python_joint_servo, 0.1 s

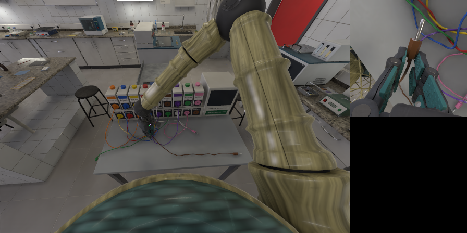R joints 122 1 46 114 -70 -40 40, 564 131 147, 2 2 -100, 78 -62 0, 16. Torso joints 730. Camera 129 -6 777, 67 -5 -74, -7 -100 0
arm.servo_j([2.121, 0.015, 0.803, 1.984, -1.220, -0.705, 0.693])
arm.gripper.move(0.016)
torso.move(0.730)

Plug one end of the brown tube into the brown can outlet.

arm.servo_j([2.137, 0.061, 0.780, 1.971, -1.186, -0.716, 0.766])
arm.gripper.move(0.000)
torso.move(0.731)
